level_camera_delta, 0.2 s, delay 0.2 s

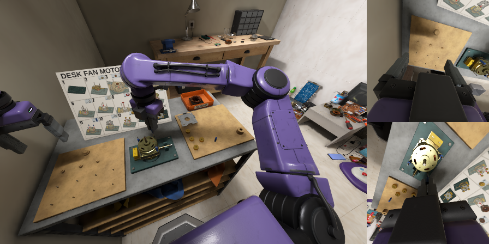R -117 346 311, 0 100 0, -90 0 44, 7. L -415 300 208, 0 100 0, 92 0 39, 94. Base. Head -23 46. Camera 478, 0 72 70, 100 0 0

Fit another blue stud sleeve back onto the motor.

R499504500500500500493 B500500500
